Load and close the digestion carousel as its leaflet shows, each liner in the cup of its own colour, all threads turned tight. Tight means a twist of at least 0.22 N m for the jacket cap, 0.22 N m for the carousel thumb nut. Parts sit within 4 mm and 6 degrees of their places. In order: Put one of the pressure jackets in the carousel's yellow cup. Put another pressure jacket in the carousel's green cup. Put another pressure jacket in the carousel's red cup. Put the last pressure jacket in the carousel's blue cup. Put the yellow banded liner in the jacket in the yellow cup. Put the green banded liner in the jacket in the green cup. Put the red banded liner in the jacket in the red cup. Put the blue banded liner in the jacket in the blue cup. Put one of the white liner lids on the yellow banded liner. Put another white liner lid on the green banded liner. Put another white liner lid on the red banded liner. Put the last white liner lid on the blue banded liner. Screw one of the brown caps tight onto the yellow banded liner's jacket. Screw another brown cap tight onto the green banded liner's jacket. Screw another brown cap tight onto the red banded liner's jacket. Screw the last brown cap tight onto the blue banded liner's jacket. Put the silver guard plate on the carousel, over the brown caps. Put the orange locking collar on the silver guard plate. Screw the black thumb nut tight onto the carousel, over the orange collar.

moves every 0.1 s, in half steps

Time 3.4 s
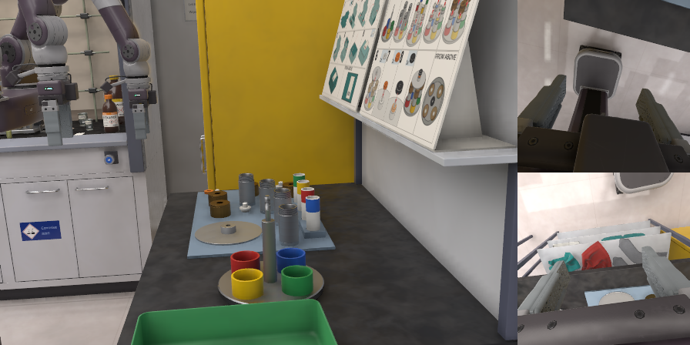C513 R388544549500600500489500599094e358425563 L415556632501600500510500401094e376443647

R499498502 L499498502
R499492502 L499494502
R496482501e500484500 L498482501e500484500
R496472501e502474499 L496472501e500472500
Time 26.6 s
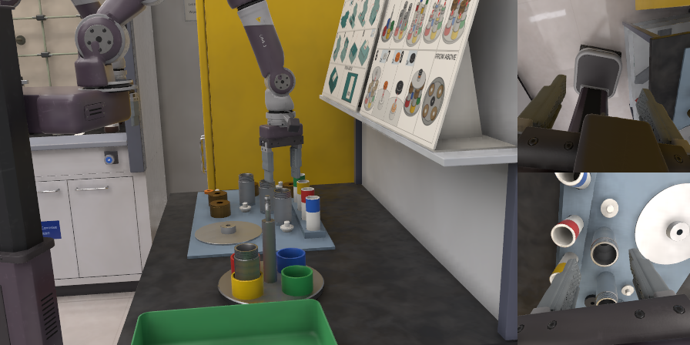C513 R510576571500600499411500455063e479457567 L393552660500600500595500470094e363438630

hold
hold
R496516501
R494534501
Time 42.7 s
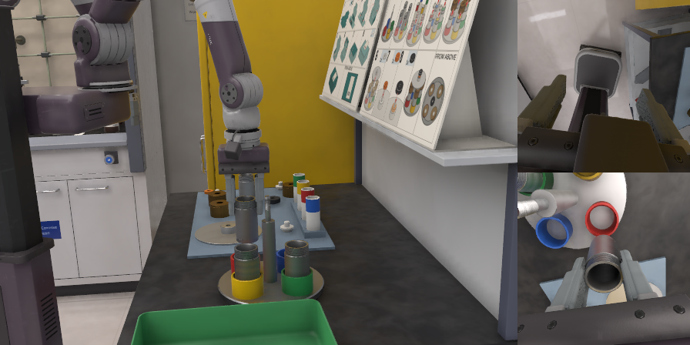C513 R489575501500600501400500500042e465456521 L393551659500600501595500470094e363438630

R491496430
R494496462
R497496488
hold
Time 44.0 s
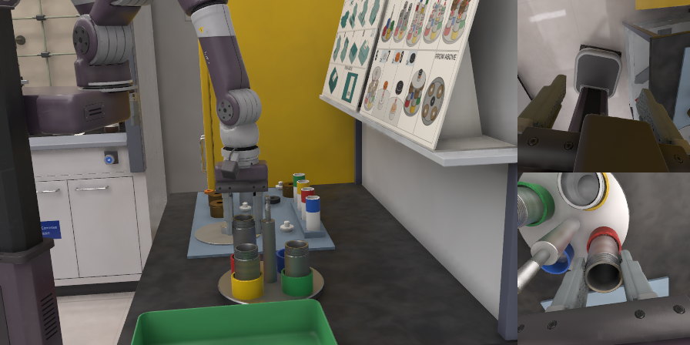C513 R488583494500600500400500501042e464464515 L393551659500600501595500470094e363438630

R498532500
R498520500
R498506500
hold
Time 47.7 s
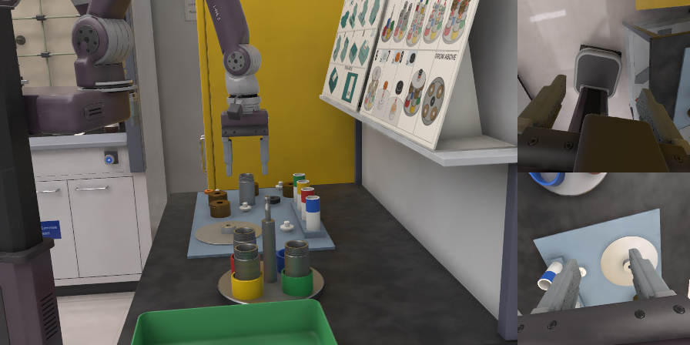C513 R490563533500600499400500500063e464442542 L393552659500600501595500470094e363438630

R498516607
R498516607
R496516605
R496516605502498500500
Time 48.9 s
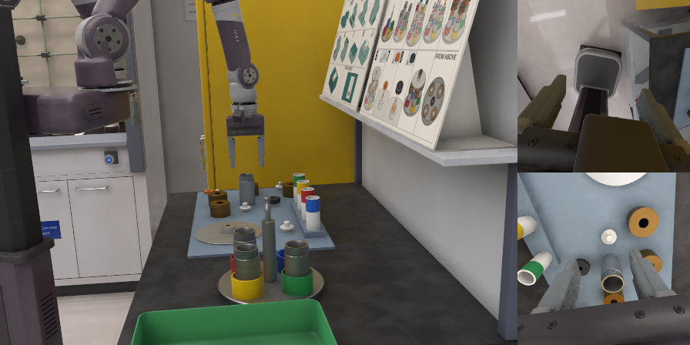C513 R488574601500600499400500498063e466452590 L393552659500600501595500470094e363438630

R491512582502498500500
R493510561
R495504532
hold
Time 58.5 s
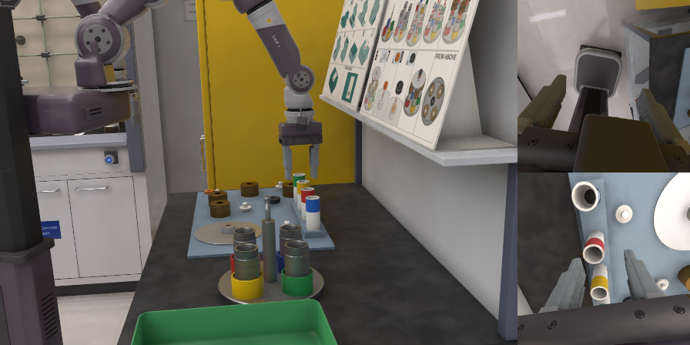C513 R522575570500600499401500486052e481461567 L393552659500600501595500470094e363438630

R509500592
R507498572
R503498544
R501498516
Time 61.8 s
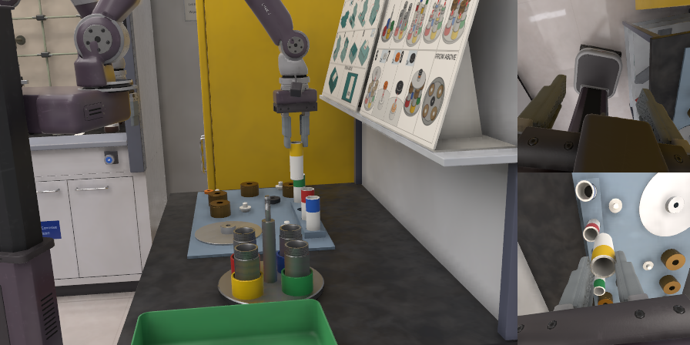C513 R518555566500600501401500485030e472445563 L393552659500600500595500470094e363438630

R468472396498502500500
R466472397
R466472397
R466474397
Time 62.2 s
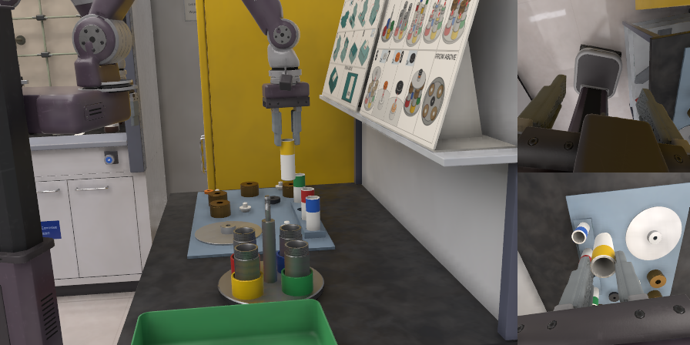C513 R511550544500600501401500486030e467440551 L393552659500600500595500470094e363438630

R466474397
R468474396500502500500
R468474396
R468472396
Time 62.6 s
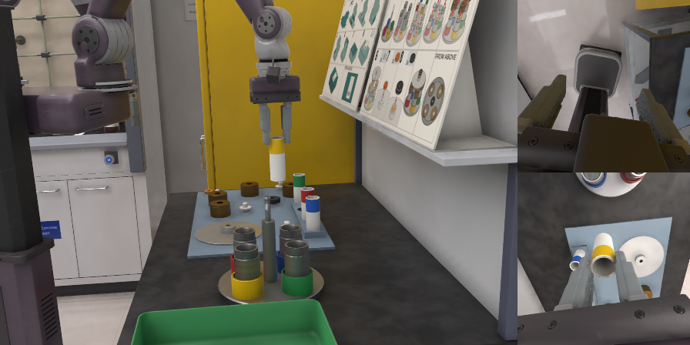C513 R505545522501600501401501486030e461437540 L393552659500600500595500470094e363438630

R466472397
R466474397
R468476396
R468480396498502500500
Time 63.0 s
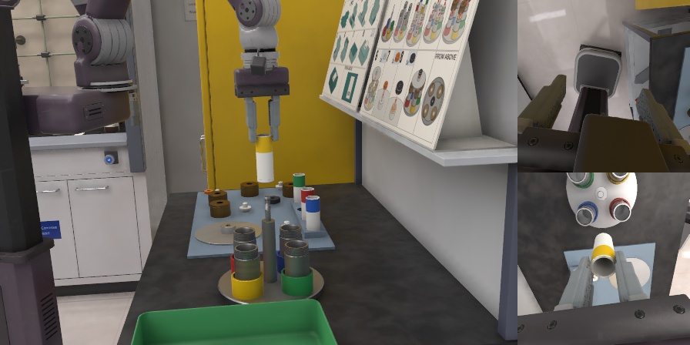C513 R498539500501600501401501486030e455436530 L393552659500600500595500470094e363438630

R468488396
R469502400
R471522410
R478556433
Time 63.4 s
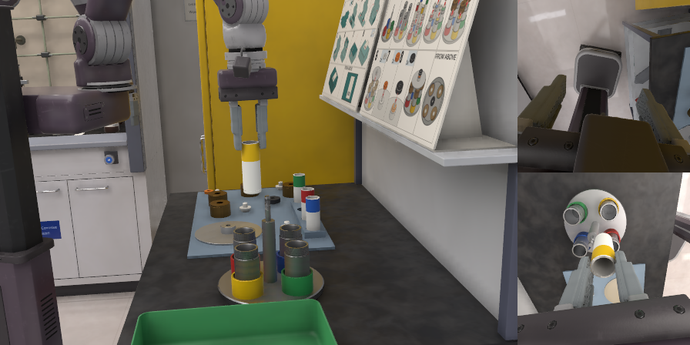C513 R492540480500600501401500487030e453441518 L393551659500600501595500470094e363438630

R483584459
R488580474
R492560483
R494532491
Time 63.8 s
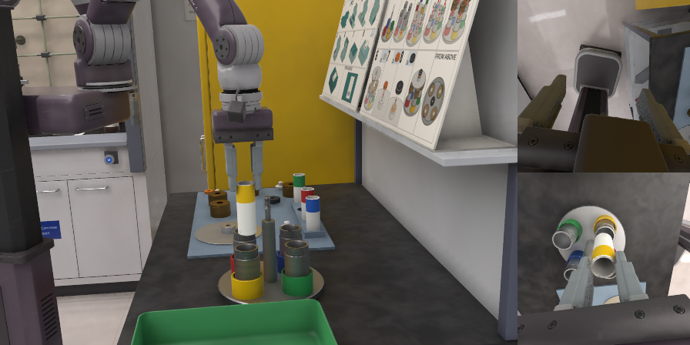C513 R490556472500600501401500487030e456452511 L393551659500600501595500470094e363438630

hold
hold
hold
hold
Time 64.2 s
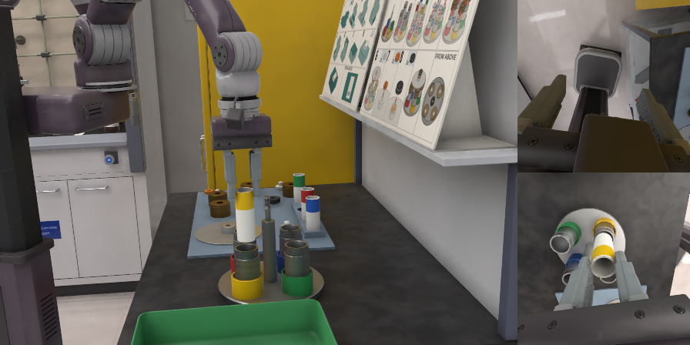C513 R489557472500600500401500487030e456453510 L393551659500600501595500470094e363438630

hold
R500500502
hold
hold
hold
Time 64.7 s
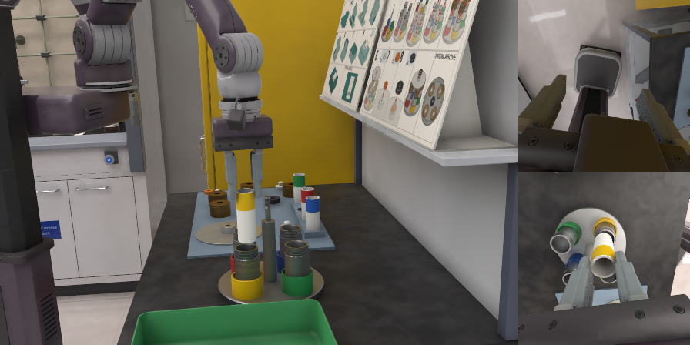C513 R490558472500600500401500487030e456453510 L393551659500600501595500470094e363438630

R495508503500502500500
R493520506
R495524505
R497526503
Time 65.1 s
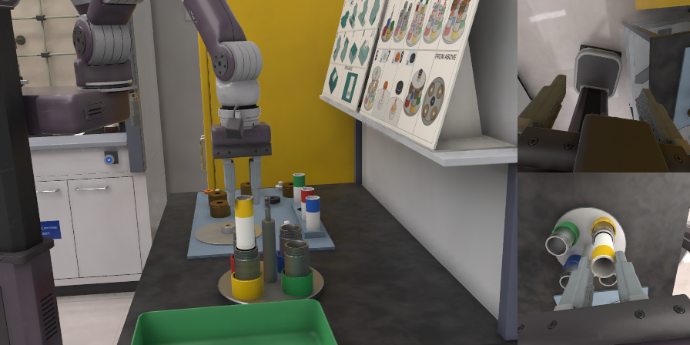C513 R489561473500600500401500488030e457455509 L393551659500600501595500470094e363438630

R498540500
R498556500
R498562502
R498560502
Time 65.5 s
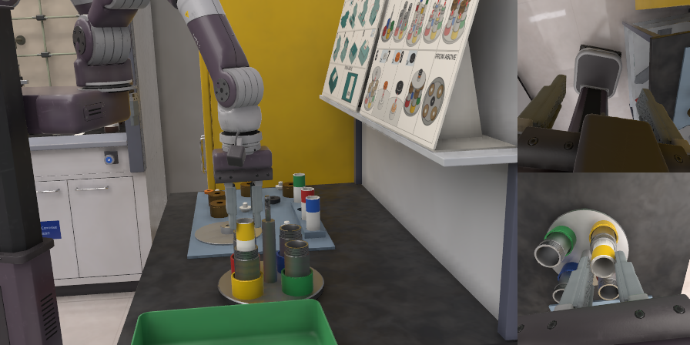C513 R489573473500600501401500488030e459464507 L393551659500600501595500470094e363438630

R496546501
R496530501
hold
R498500502
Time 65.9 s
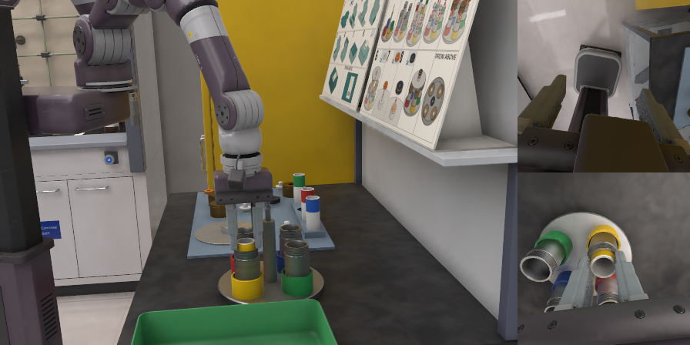C513 R489580473500600501401500488030e460469505 L393551659500600501595500470094e363438630

hold
hold
R498500500500500500514
hold
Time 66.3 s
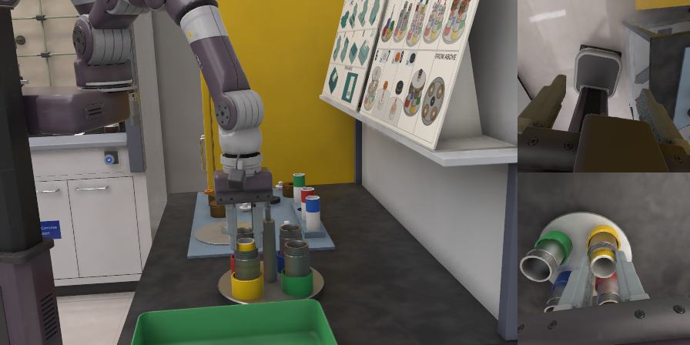C513 R489581473500600500401500488044e460469506 L393551659500600501595500470094e363438630

hold
hold
R498492502
R498468502
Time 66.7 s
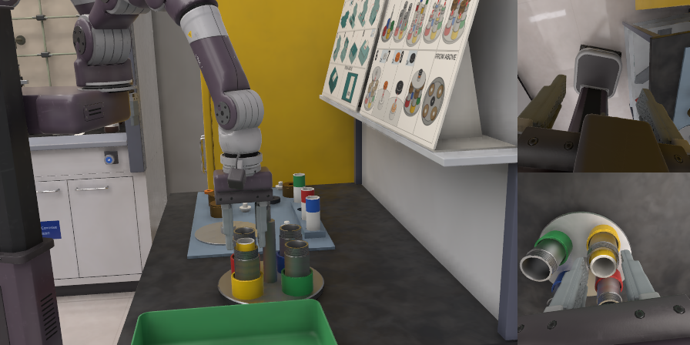C513 R489580473500600500401500488044e460469506 L393551659500600501595500470094e363438630

R500440500
R498414500
R499400506500500500508
R508414535
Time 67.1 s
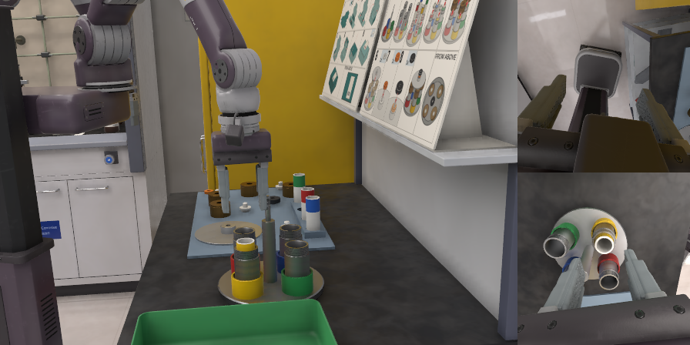C513 R489561474501600499401501488052e457456509 L393551659500600501595500470094e363438630

R517440568
R522470593
R524492605
R526506611502498502500
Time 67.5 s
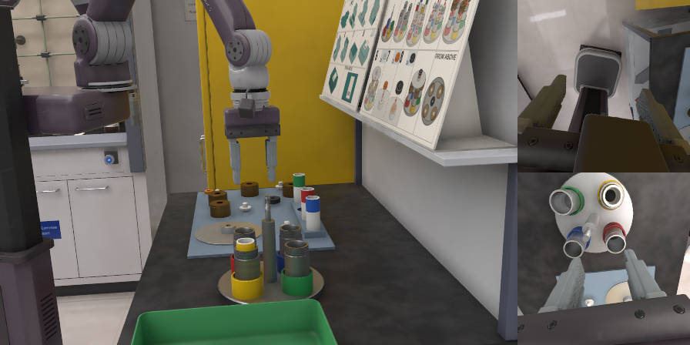C513 R495556494500600499401500488052e459447521 L393552659500600501595500470094e363438630

R526512611
R526514611
R523516610
R523516610
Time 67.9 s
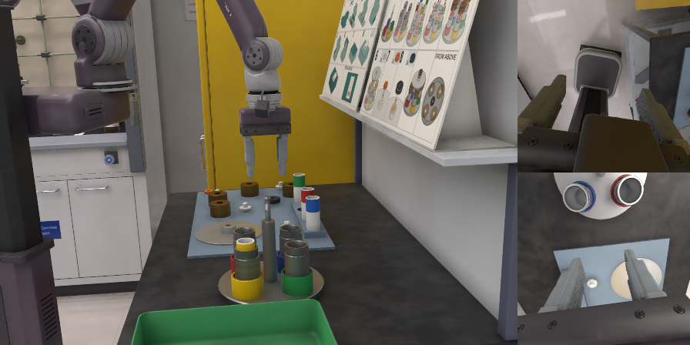C513 R501560517500600499401500488052e464445533 L393552659500600501595500470094e363438630

R525516609
R525518609
R525518609
R525516609
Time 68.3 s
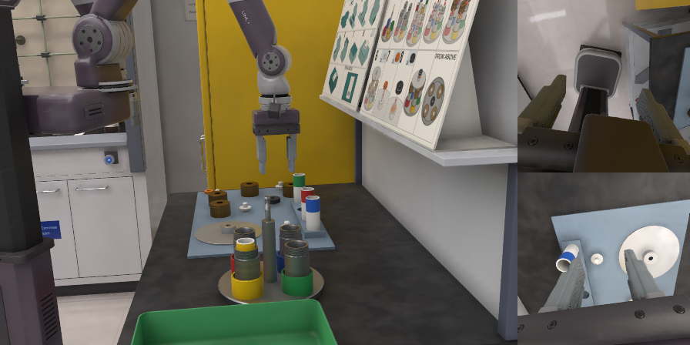C513 R507564541500600499401499488052e470447546 L393552659500600501595500470094e363438630

R523516610
R523516610
R525516607502498500500
R525518607
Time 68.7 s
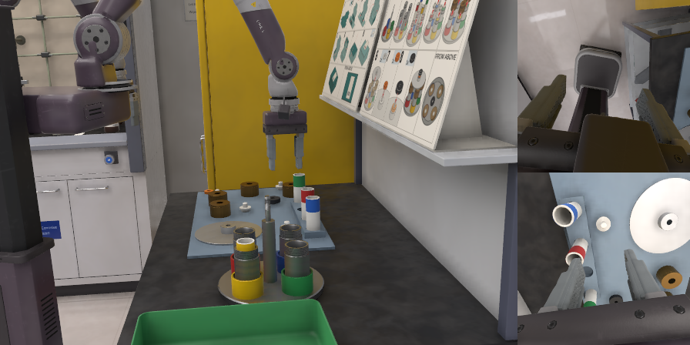C513 R512568564499600499401499487052e475451561 L393552659500600501595500470094e363438630

R525518607
R525516609
R525516609
R525516607
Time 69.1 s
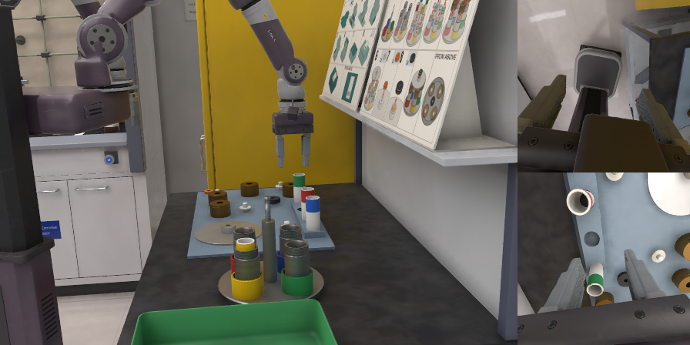C513 R518572588499600500401499487052e478458575 L393552659500600501595500470094e363438630

R524516603
R519514588
R515510568
R508504537
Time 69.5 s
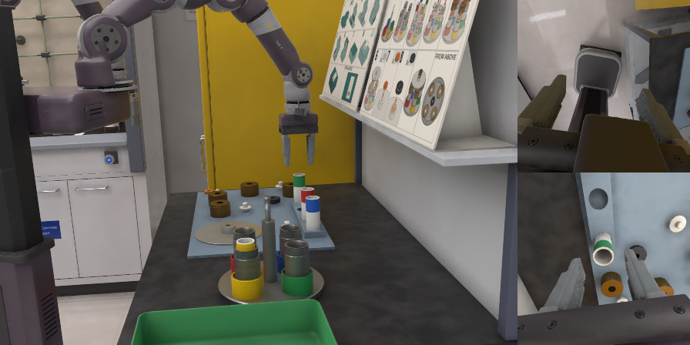C513 R523574605499600500401499487052e479466586 L393552660500600501595500470094e363438630

hold
hold
hold
hold
hold
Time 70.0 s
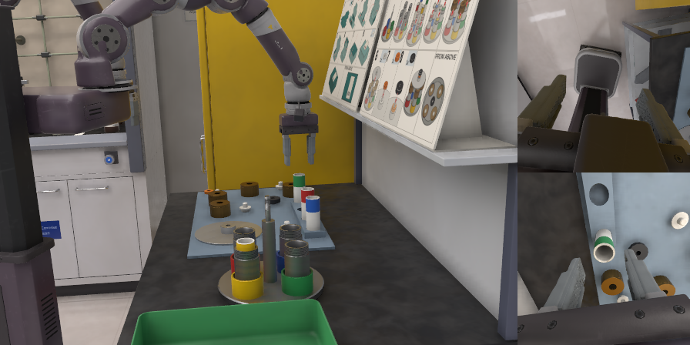C513 R523574605500600501401500487052e479466587 L393552659500600501595500470094e363438630

hold
R496498499
hold
hold
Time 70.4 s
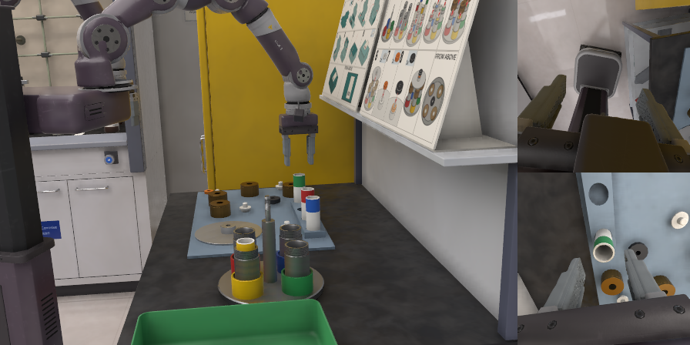C513 R523575605500600501401500487052e479466587 L393552659500600500595500470094e363438630

hold
R497516497
R497536497498500498500
R498542498
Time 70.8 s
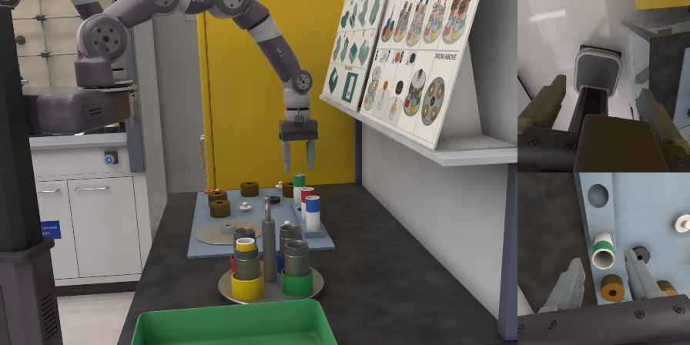C513 R523580605500600499401500487052e480469588 L393552659500600501595500470094e363438630

R498536500
R496520499
hold
hold
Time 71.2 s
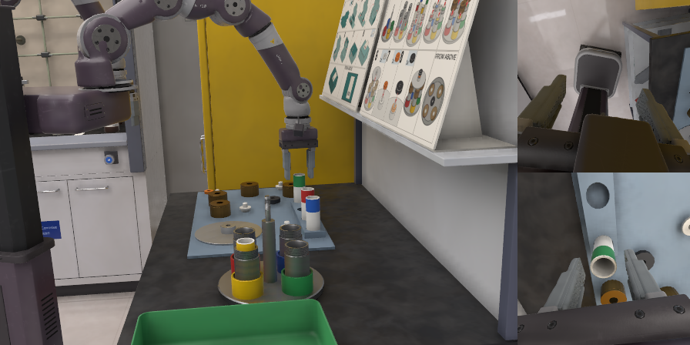C513 R522584605500600499401500487052e481474588 L393552659500600501595500470094e363438630

R498498498500500500460
R498498498500500500460
R498498498502500500460
R498498498502498500490
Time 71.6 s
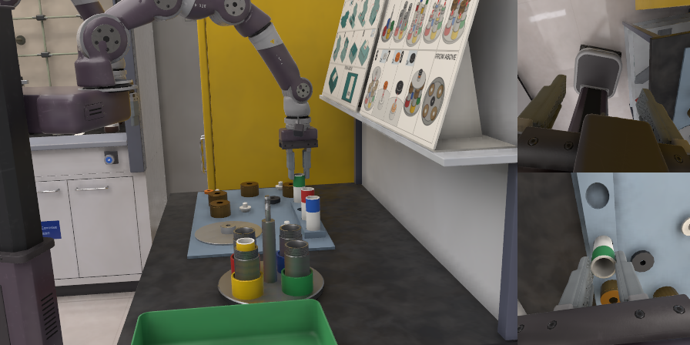C513 R522584605500600500401500486030e481474588 L393552659500600500595500470094e363438630

R498498498500500500490
R498498500500500500490
hold
hold
R498498498
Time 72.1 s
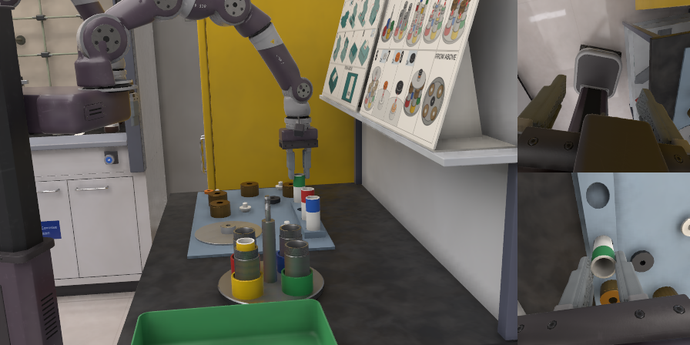C513 R522584605500600500401500486030e481474588 L393552659500600500595500470094e363438630

hold
hold
R497470497
R498444490
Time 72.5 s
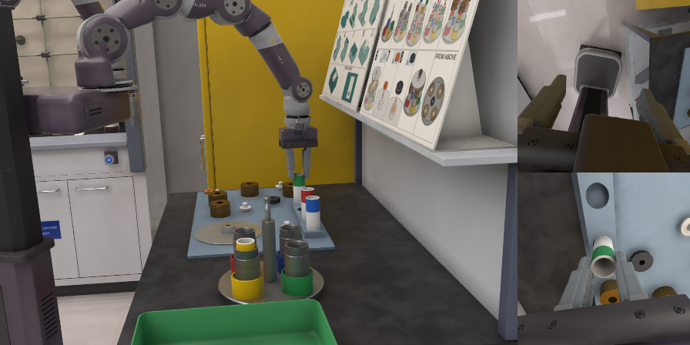C513 R522584605499600500401499486030e480472588 L393552659500600500595500470094e363438630

R496428462
R491428430
R489430412
R490436406
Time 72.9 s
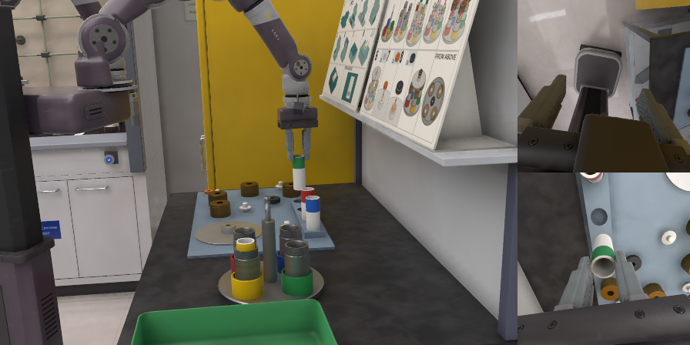C513 R521568593500600501401500486030e477458579 L393552659500600500595500470094e363438630

R490444404
R489452402
R488466396498498500500
R489482390
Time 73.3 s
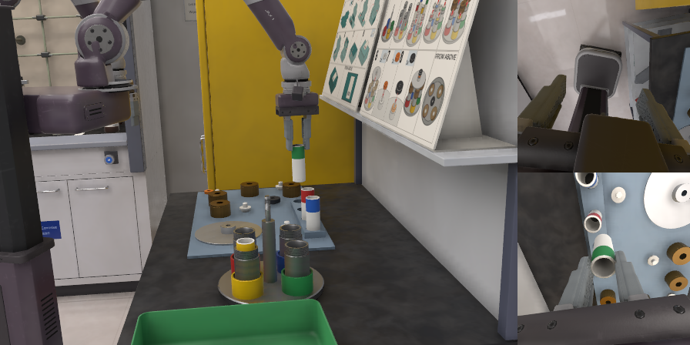C513 R520558572500600501401500486030e474448566 L393552659500600500595500470094e363438630

R488492388
R488496388
R488496388
R488494388
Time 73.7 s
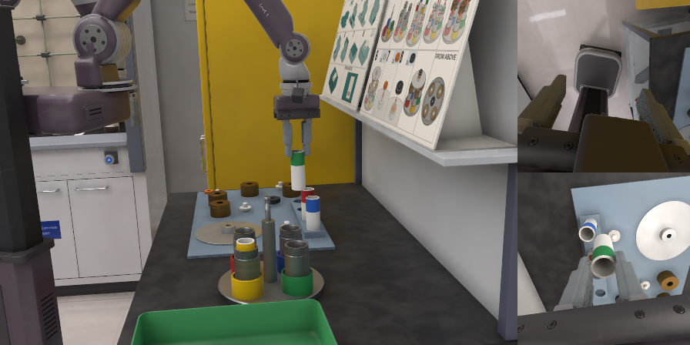C513 R518557548500600501401500485030e473447553 L393552659500600500595500470094e363438630

R488494388
R486496388498498500500
R486496388
R488496388
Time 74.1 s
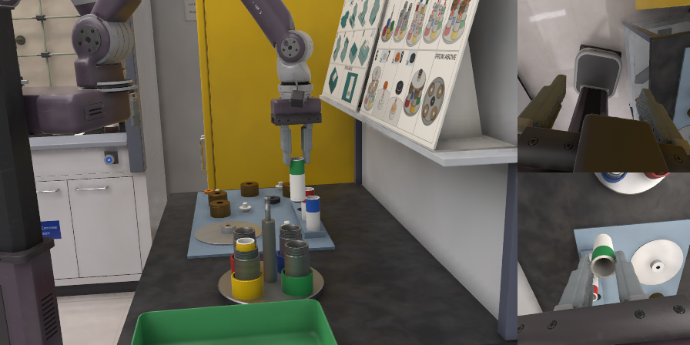C513 R516557524500600500401500484030e471448539 L393552659500600500595500470094e363438630

R488496388
R488496388
R490496388
R488498388500498498500
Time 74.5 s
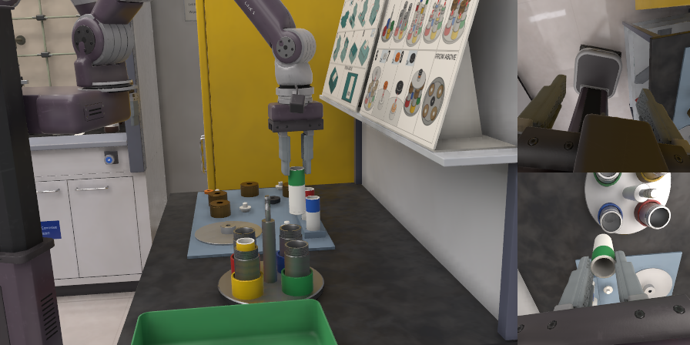C513 R514556500500600500401500484030e469453526 L393552659500600501595500470094e363438630

R488498388
R489500392
R491502410498500500500
R492502432
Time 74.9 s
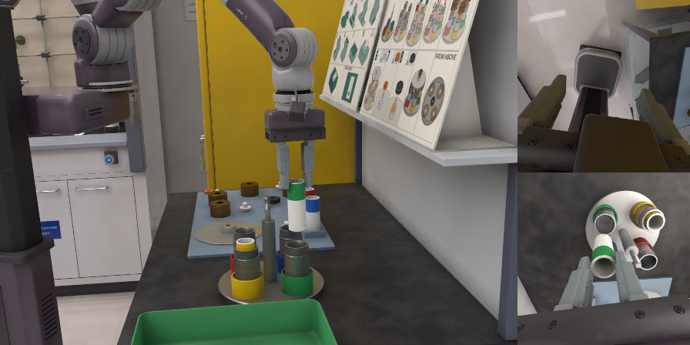C513 R512556480500600501401500483030e467461515 L393551659500600501595500470094e363438630

R494500462
hold
hold
hold
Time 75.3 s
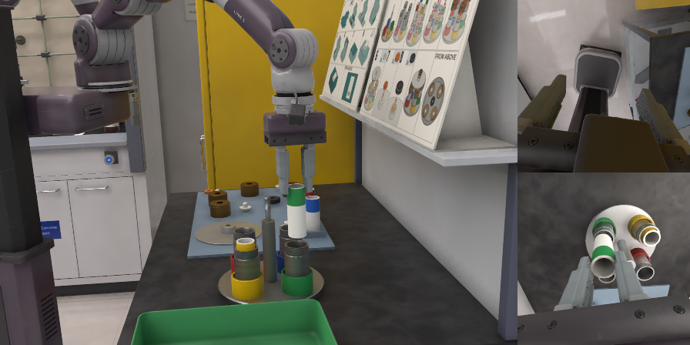C513 R511557474500600500401500483030e467463512 L393551659500600501595500470094e363438630

hold
hold
R496512501
R495524503
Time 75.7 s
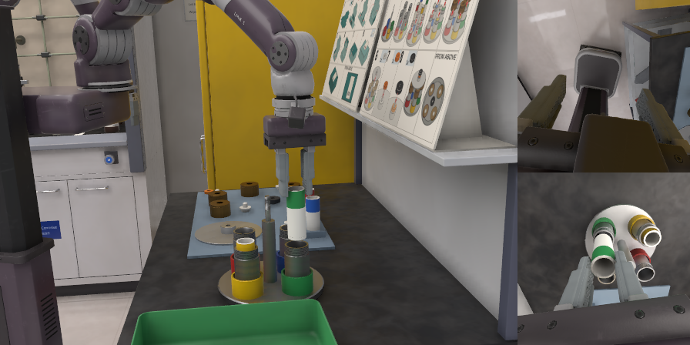C513 R511559474500600500401500483030e467464512 L393551659500600501595500470094e363438630

R497528503
R498526500
R498540500
R498554502
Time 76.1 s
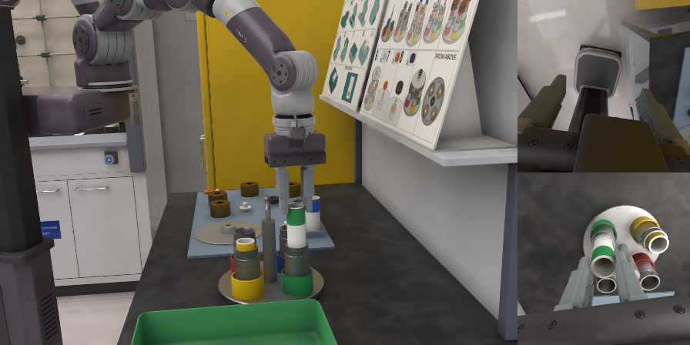C513 R511567474500600500401500483030e468469511 L393552659500600501595500470094e363438630

R498564502
R498562502
R498548502
R498530502
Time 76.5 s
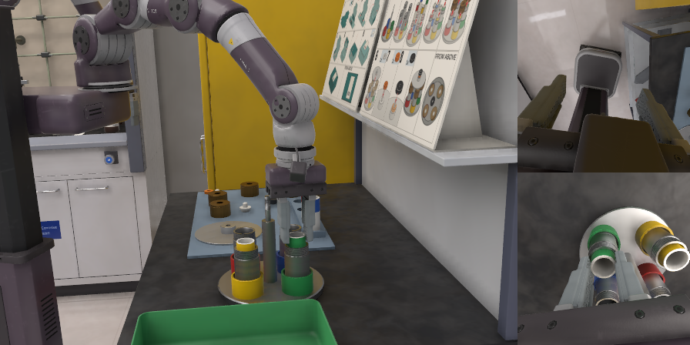C513 R511579474499600500401499483030e470479510 L393551659500600501595500470094e363438630

R498514500
hold
hold
hold
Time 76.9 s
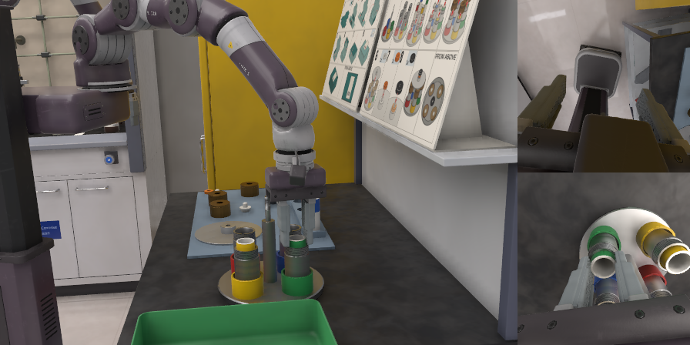C513 R511580474500600500401500483030e470480510 L393552659500600501595500470094e363438630

R500498500
hold
hold
hold
R498498500500500500500
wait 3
R498498500500500500513
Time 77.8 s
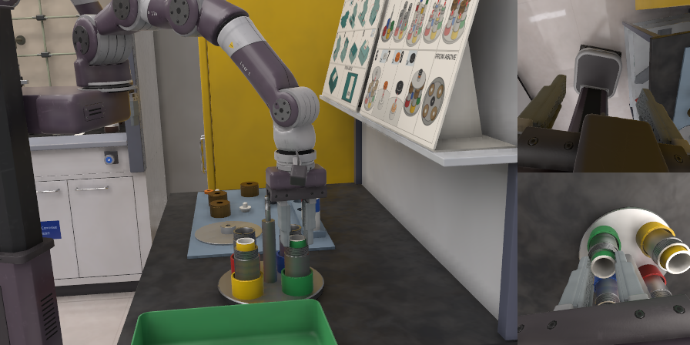C513 R511580474499600500401499483030e470480510 L393552659500600501595500470094e363438630

hold
hold
hold
hold
R498482502500500498500
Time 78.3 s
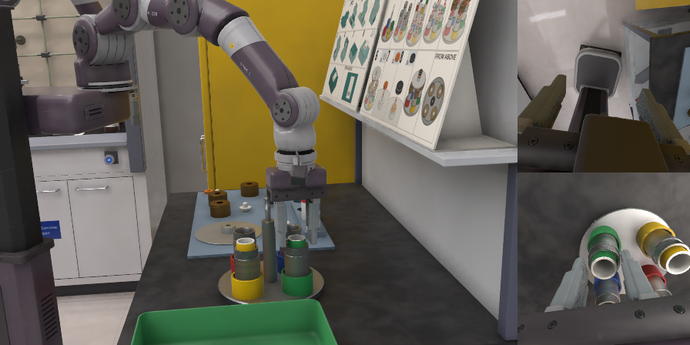C513 R511580474499600500401499483043e470480510 L393551659500600501595500470094e363438630

R498460502500500498509
R497434507
R499410513
R502408530
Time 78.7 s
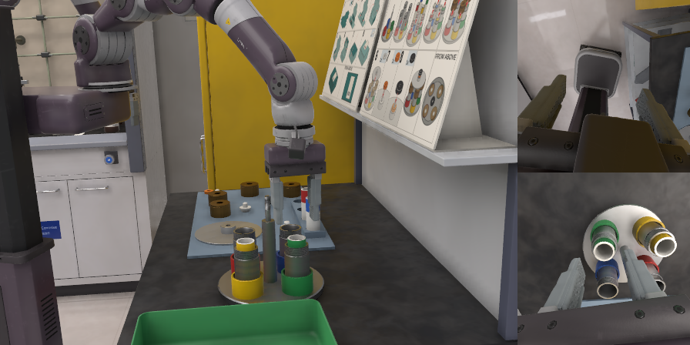C513 R512567475501600499401500484052e468469512 L393551659500600501595500470094e363438630

R505428554
R510458578
R512486596
R512506606
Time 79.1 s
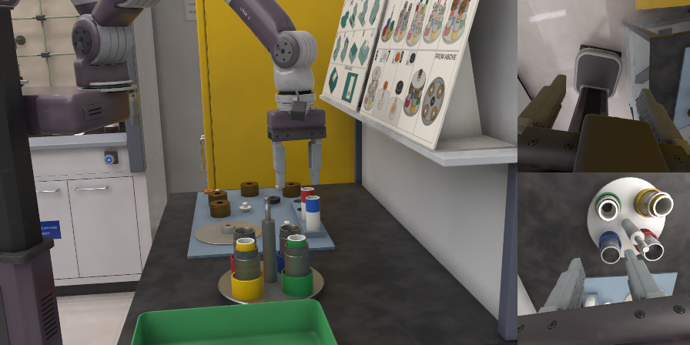C513 R514558490500600499401500484052e469457521 L393552659500600501595500470094e363438630

R512516606
R512520604
R512522604
R512522604
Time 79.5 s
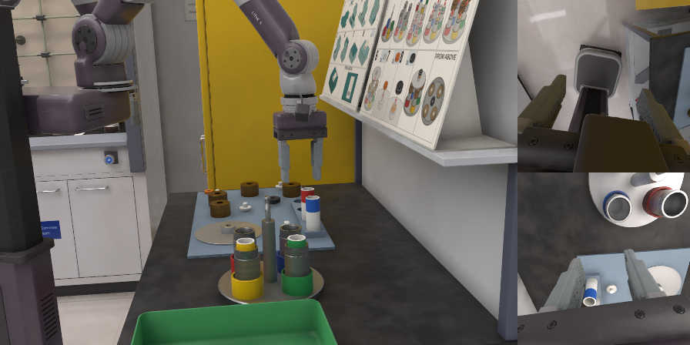C513 R517561510500600499401500484052e473455533 L393552659500600501595500470094e363438630

R512522604
R514524603
R513524601
R512522602
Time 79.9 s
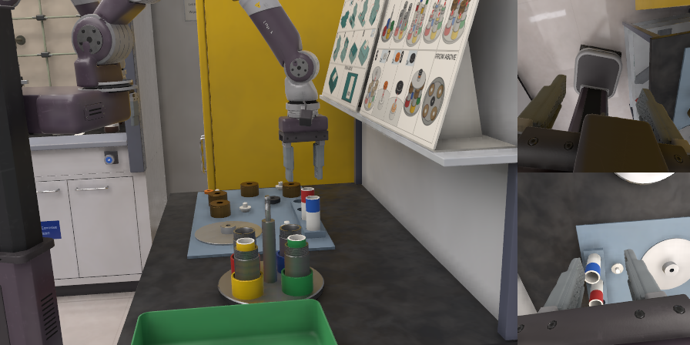C513 R520567535500600499401500484052e477456545 L393552659500600501595500470094e363438630

R512522604
R512524602
R512524602
R511520590
